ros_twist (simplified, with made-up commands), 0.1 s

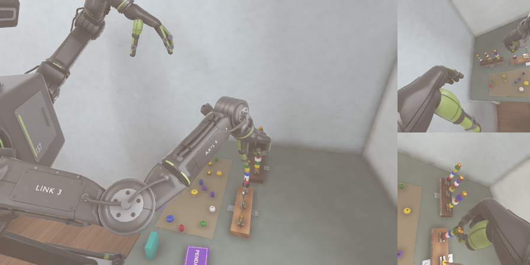R 661 -110 144, 1 0 -100, 87 50 1, 3, tips 11 33 124, 18 59 127, 7 44 77, -10 40 69, -21 39 62. L 425 142 438, 0 0 -100, -100 0 0, 96, tips 15 12 123, 21 -106 124, 4 -106 125, -13 -107 122, -28 -104 102. Base. Camera 393 -632 544, 19 86 -47, 97 -24 -4

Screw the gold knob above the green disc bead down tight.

right_twist: {linear: {x: 0.000, y: 0.000, z: 0.000}, angular: {x: 0.00, y: 0.00, z: 0.00}}
right_gripper: {position: 0.000}
right_thumb: {thumb_x: 0.000, thumb_y: 0.000, thumb_z: 0.000}
right_index: {index_x: 0.000, index_y: 0.000, index_z: 0.000}
right_middle: {middle_x: 0.000, middle_y: 0.000, middle_z: 0.000}
right_ring: {ring_x: 0.000, ring_y: 0.000, ring_z: 0.000}
right_little: {little_x: 0.000, little_y: 0.000, little_z: 0.000}
left_twist: {linear: {x: 0.000, y: 0.000, z: 0.000}, angular: {x: 0.00, y: 0.00, z: 0.00}}
left_gripper: {position: 0.096}
left_thumb: {thumb_x: 0.000, thumb_y: 0.000, thumb_z: 0.000}
left_index: {index_x: 0.000, index_y: 0.000, index_z: 0.000}
left_middle: {middle_x: 0.000, middle_y: 0.000, middle_z: 0.000}
left_ring: {ring_x: 0.000, ring_y: 0.000, ring_z: 0.000}
left_little: {little_x: 0.000, little_y: 0.000, little_z: 0.000}
cmd_vel: {linear: {x: 0.000, y: 0.000}, angular: {z: 0.00}}
